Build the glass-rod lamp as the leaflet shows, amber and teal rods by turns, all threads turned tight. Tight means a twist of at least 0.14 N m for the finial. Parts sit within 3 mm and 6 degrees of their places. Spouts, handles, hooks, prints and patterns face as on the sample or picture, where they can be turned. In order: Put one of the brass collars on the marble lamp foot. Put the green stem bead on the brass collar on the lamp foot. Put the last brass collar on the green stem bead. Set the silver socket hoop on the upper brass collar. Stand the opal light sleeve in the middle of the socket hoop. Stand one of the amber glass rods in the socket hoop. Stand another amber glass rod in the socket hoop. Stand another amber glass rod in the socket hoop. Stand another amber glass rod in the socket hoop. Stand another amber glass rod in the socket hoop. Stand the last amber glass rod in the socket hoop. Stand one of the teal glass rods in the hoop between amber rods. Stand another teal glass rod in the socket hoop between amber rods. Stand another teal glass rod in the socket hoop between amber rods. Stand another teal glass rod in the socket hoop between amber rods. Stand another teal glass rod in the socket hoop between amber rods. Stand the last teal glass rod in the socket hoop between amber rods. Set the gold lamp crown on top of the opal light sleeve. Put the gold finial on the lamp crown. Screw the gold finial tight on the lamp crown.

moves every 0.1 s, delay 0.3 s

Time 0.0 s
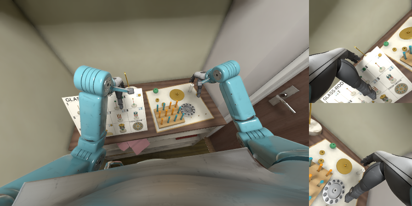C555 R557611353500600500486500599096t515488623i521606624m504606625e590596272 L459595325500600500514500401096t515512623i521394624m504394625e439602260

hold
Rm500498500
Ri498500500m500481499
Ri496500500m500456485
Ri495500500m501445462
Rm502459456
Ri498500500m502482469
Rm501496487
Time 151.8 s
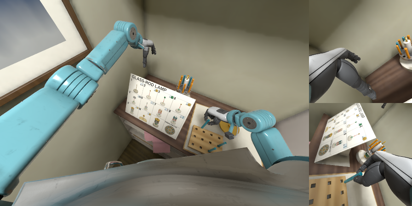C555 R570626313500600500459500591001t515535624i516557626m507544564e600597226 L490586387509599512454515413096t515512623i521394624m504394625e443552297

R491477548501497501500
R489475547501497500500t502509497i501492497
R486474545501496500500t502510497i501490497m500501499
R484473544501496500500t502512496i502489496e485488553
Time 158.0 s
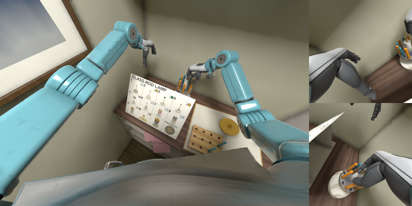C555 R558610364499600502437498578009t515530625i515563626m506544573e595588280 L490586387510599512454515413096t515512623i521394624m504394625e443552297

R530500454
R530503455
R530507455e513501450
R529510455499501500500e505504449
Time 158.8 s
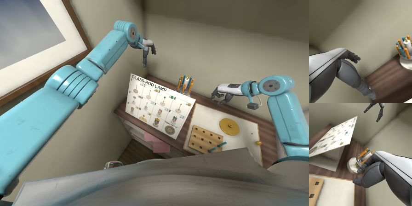C555 R583611324498600502438498578008t515530625i515563626m506544574e610591238 L490586387510599512454515413096t515512623i521394624m504394625e443552297

R520528457499510499500
R517530458499512499500
R514532459499514499500e464502456
R512532463499514499500e462501463
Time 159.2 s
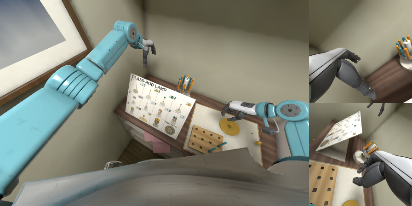C555 R593621306499600501446498584008t515530625i515563626m506544574e602592215 L490586387510599512454515413096t515512623i521394624m504394625e443552297

R507528473499511499500
R503521484499506499500
R501512493499503500500
R500504499500501500500
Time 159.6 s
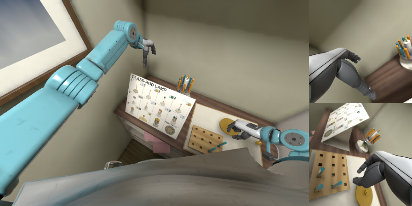C555 R599635289500600500464499593008t515530625i515563626m506544574e587593199 L490586387510599512454515413096t515512623i521394624m504394625e443552297

hold
hold
R500500500
hold
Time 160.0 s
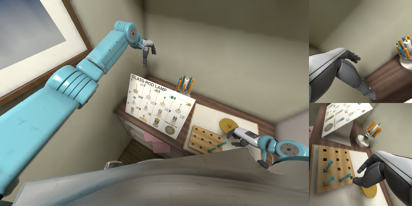C555 R599639286500600500467500595008t515530625i515563626m506544574e585593198 L490586387510599512454515413096t515512623i521394624m504394625e443552297

R499503499
R496508499
R494515498e502496496
R493520498e503495495
R494520497
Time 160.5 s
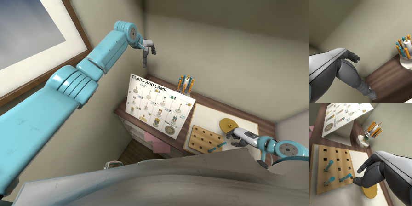C555 R599641286500600500467500594008t515530625i515563626m506544574e584593198 L490586387510599512454515413096t515512623i521394624m504394625e443552297

R496516498
R498510500500499500500t500506500i501493500
R500504501500498500500
R501501500500497500500t500506499i501492499
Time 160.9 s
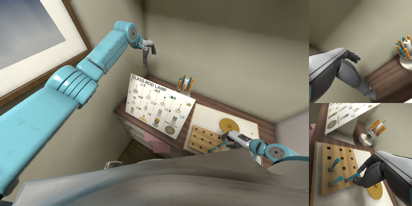C555 R596649285500600500467500594008t515530625i515563626m506544574e584592196 L490586387510599512454515413096t515512623i521394624m504394625e443552297

R500500500500497500500t500502499
R500500500500497500500t500507497i501491497m500500499
R500500500t501514496i502486495m500500497
Rt502518494i503483493
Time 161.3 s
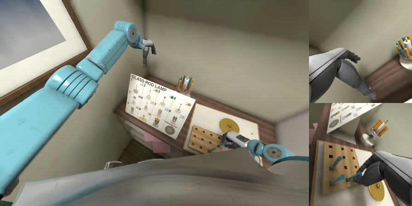C555 R596650285500600500464500593002t515534625i516558626m506544574e585592197 L490586387510599512454515413096t515512623i521394624m504394625e443552297

Rm500500497
Rm500500497
R500496500i503484494m500500497
R500488500m500500497
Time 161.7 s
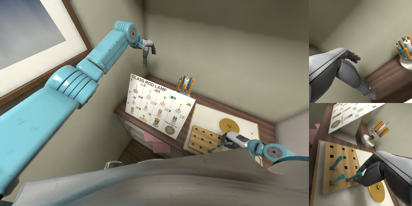C555 R596650285500600500462500593000t515535624i516556626m506544571e586592197 L490586387510599512454515413096t515512623i521394624m504394625e443552297

R500481500
R500478500m500500497
R498480503
R494486510m500500497
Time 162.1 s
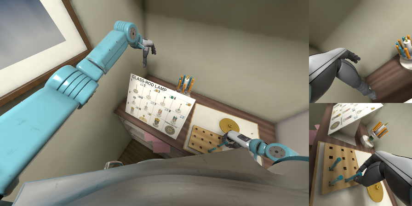C555 R596645285500600500462500593000t515535624i517556626m506544567e587591196 L490586387510599512454515413096t515512623i521394624m504394625e443552297

R489490521
R483492533
R479492541m500501498e505521537
R477493545e503522543
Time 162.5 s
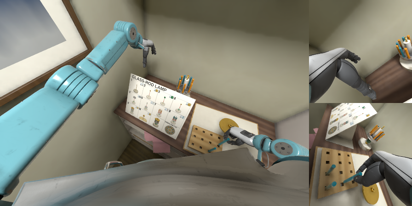C555 R594639289500600500462500593000t515535624i517556626m507544564e589591199 L490586387510599512454515413096t515512623i521394624m504394625e443552297

R477493546500499500500e504519547
R478492547e503515549
R480491547501499500500e502511550
R481490548501498501500e500508551
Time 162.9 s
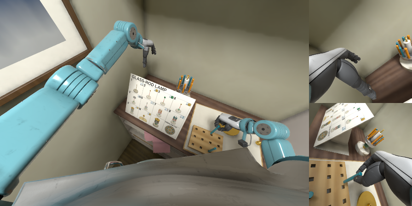C555 R584635308500600500462500592000t515535624i517556626m507545563e591600217 L490586387509599512454515413096t515512623i521394624m504394625e443552297

R483489548e499505552
R486487548501498500500e498501553
R488486548501497500500e497496552
R491484549501496500500e496492552
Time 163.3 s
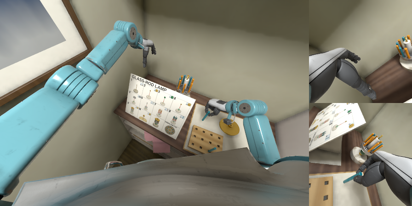C555 R576631329500600500460500592000t515535624i517556626m507545562e592603240 L490586387509599512454515413096t515512623i521394624m504394625e443552297

R493482548501496500500
R494481548501496501500
R495480548501496501500
R495479548501495500500
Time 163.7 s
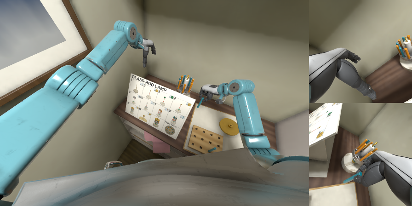C555 R572625350500600500455500589000t515535624i517556626m507545562e590600263 L490586387509599512454515413096t515512623i521394624m504394625e443552297

R491482543501495500500
R486488536501496501500
R485495525
R490501513502499500500
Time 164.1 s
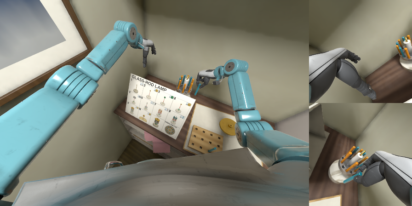C555 R569616370499600501449499586000t515535624i517556626m507545562e587591283 L490586387509599512454515413096t515512623i521394624m504394625e443552297

R495504505
hold
R499500500500500500500
Rt503516495
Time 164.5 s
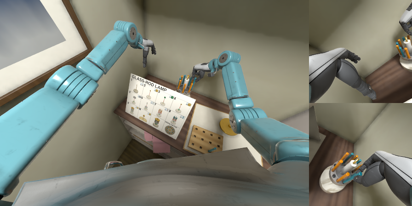C555 R564616377499600502447498585000t515535624i517556626m507545562e583587289 L490586387510599512454515413096t515512623i521394624m504394625e443552297

R500500500
R501501500501500500500
R501504499502500500500
R501505499
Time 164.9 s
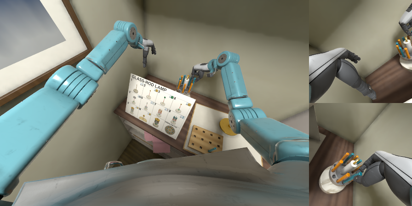C555 R564616377499600502447498585000t516535624i517556626m507545562e583587289 L490586387510599512454515413096t515512623i521394624m504394625e443552297

R500505500501500501500
R500506500
R500506500
R500506500
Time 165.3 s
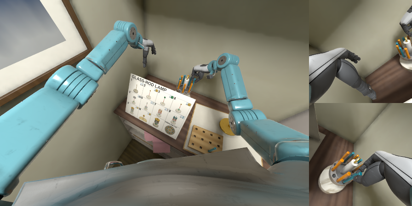C555 R564618377498600504447496585000t516535624i517557626m507545562e583589288 L490586387510599512454515413096t515512623i521394624m504394625e443552297

R500506500
R500506500
R500505500
R500505500
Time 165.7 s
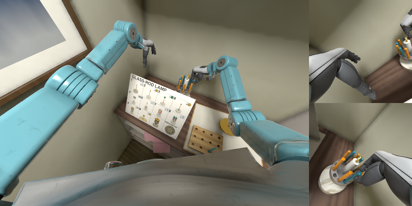C555 R564621377498600504447495585000t516535624i517557626m507545562e583589287 L490586387510599512454515413096t515512623i521394624m504394625e443552297

R500506500
R500505500t501510497i501489496
R500503500500502500500t500502499i500497499
R500501500500503500500t500499500i500501500
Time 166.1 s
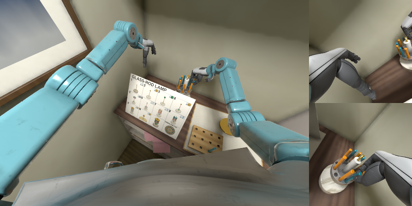C555 R564623377498600504447495585000t516535624i517557626m507545562e582590287 L490586387510599512454515413096t515512623i521394624m504394625e443552297

Rt500499500i500501500
Rt500499500i500502500
Rt500498500i500502500
Rt501496500i500504500
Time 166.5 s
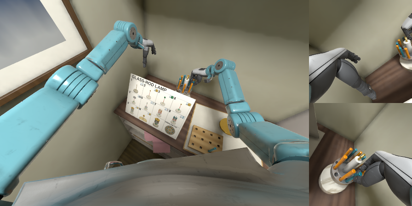C555 R564624377498600504449495586004t516533625i516559626m507545562e582590286 L490586387510599512454515413096t515512623i521394624m504394625e443552297

Rm500500501
Rt500499500m500500502
R500497500t499501500i499501500m500499507
R500489500i499500499m500499505
R501482498m500499507
